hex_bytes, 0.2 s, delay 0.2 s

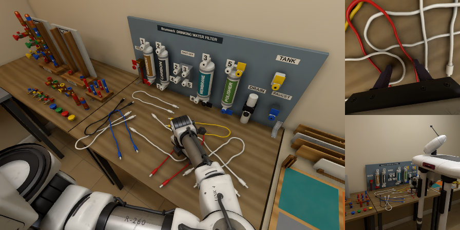R 34 665 382, 8 99 6, 64 -1 -77, 58. Base. Camera 684, -3 72 69, 100 4 0

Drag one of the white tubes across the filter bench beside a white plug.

81E7BC6FD7FC79E7FE787800800800
